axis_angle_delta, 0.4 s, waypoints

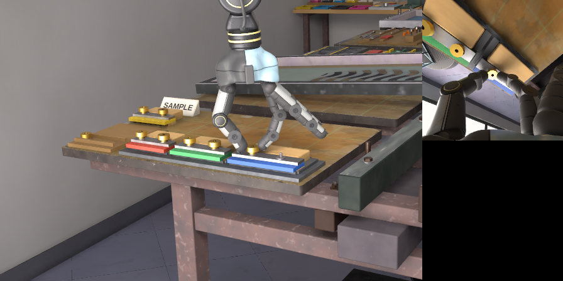R 648 -66 57, 3 0 -100, 98 -21 3, 18, tips 0 -22 176, 30 124 157, 0 19 178, -30 124 158. Base. Camera 295 -1281 431, 21 94 -28, 97 -24 -6

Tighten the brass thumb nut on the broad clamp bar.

position: 0.1 0.0 0.0; rotation: 0.00 0.00 -1.00 30.2; gripper: 0.0; thumb: 0.0 1.9 -0.8; index: 0.0 -1.3 1.1; middle: 0.0 -2.8 -1.2; ring: 0.0 -1.4 1.1
base: -0.1 0.0 0.0
